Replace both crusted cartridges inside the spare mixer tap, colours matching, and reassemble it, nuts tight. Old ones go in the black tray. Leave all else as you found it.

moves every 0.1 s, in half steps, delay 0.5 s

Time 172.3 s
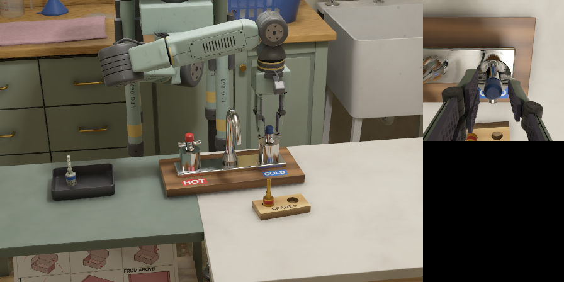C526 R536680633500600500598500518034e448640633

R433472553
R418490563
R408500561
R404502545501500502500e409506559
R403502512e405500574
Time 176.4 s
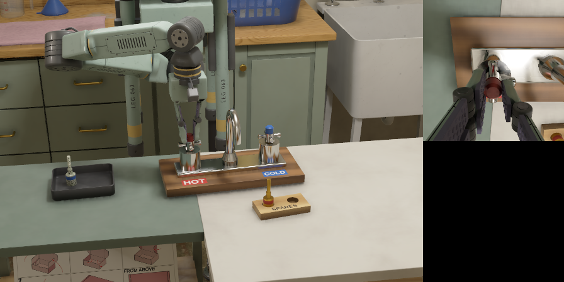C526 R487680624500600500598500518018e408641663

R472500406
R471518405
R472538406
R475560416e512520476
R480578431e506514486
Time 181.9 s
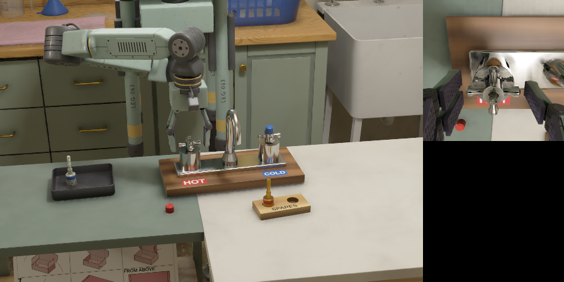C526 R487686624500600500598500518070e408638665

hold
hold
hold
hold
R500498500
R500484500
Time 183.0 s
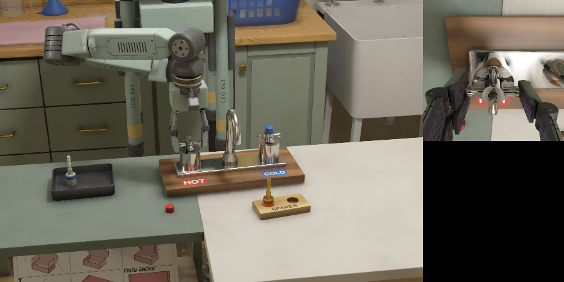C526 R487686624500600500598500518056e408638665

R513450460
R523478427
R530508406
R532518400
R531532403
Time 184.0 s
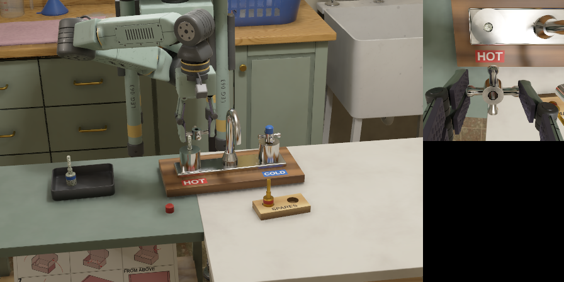C526 R493672606500600501598500518055e420631655

R503600489
R501580497
R500552500e491532496
R500532500
R500512500
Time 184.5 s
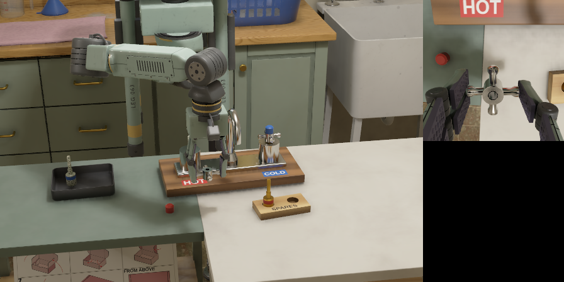C526 R498689588500600501598500518055e428640643

hold
hold
R500502500500500500514
hold
hold
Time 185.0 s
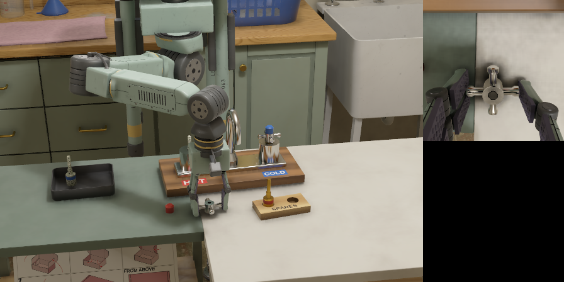C526 R499708586500600500598500518055e427649641

hold
hold
hold
R500492500
R500478500
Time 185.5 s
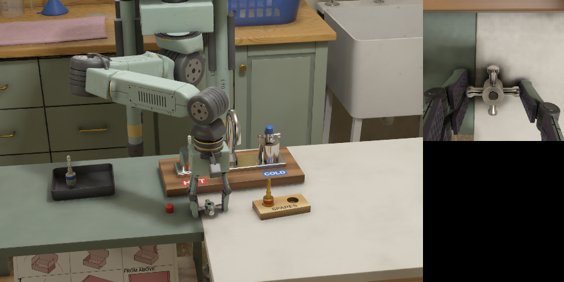C526 R499708586500600500598500518061e427649641

R500454500
R499428503
R497408511
R493400522
R487404540
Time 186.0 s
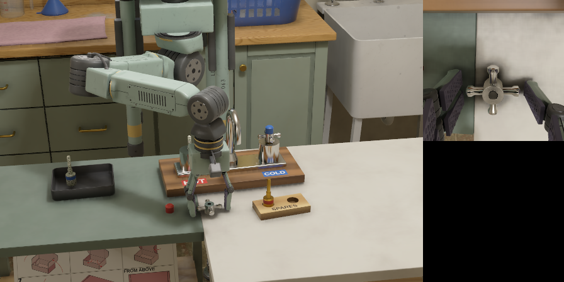C526 R499707586500600500598500518070e427649641

R481416559
R474436576
R471454592
R468478600
R467494605
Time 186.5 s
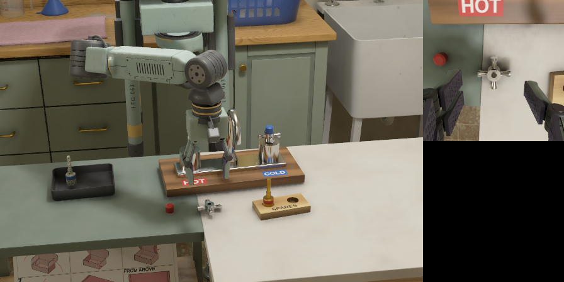C526 R497684591500600500598500518070e427637646

R471516592e448514552
R478540570
R488562538
R495578516
R500572504
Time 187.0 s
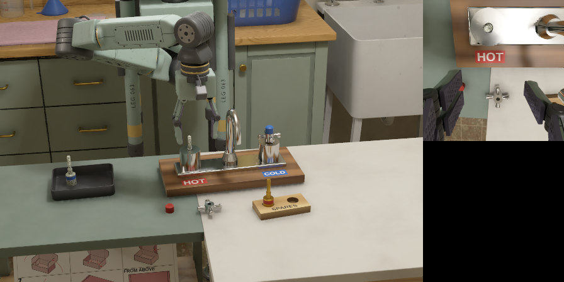C526 R491673611500600499598500518070e417631657

R500552500
R500528500
hold
hold
R500500500
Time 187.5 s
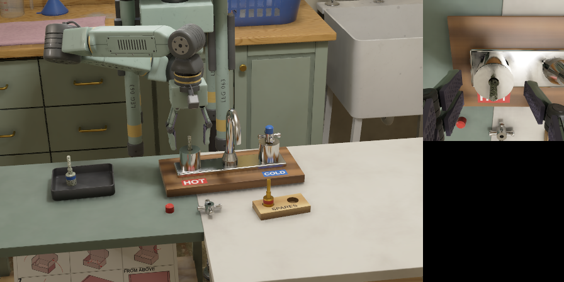C526 R487686624500600500598500518070e408637666

hold
R500502500500500500472
hold
hold
hold
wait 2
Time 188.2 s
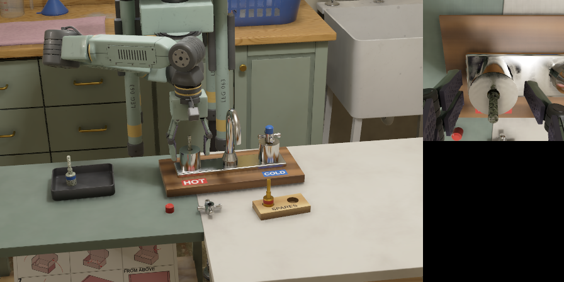C526 R487692624500600500598500518070e407640665

hold
hold
R500500500500500500490
hold
R500490500
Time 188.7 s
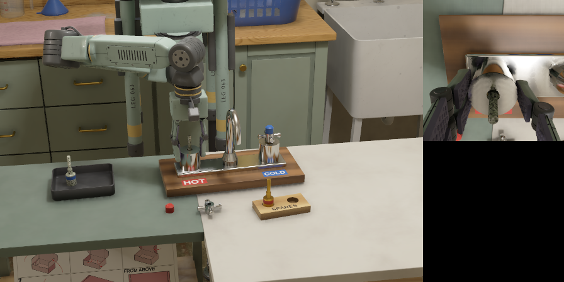C526 R487692624500600500598500518050e407640665

R500470500
R500452500
R500442500
R500430500
R502416499500502500500
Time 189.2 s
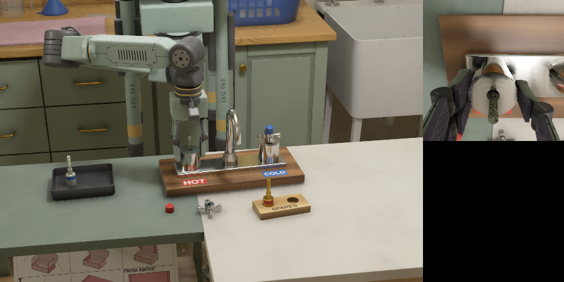C526 R487692624500600500598500518049e407640665

R489418492500510500500
R467436476500522500500
R442464458500532500500
R426490444500536500500
R422514441500536500500
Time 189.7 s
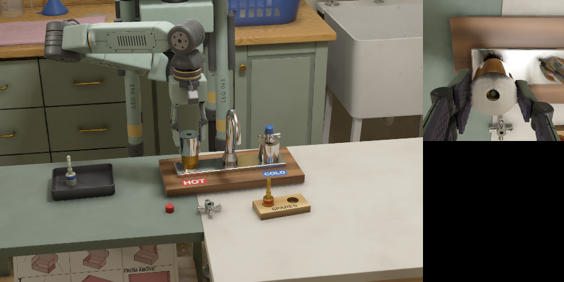C526 R487680624500600500598500518049e409635667

R424536445500536500500
R434556451499536503500e481528507
R445576459499536503500
R462590470498534501500
R476600483498536501500
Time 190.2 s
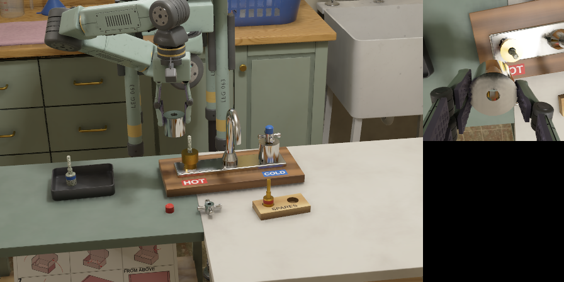C526 R476666616500600500600500498049e409629671

R487596493498530501500
R496584497500520500500
R500560500499510498500
R500538500
R500520500498502501500
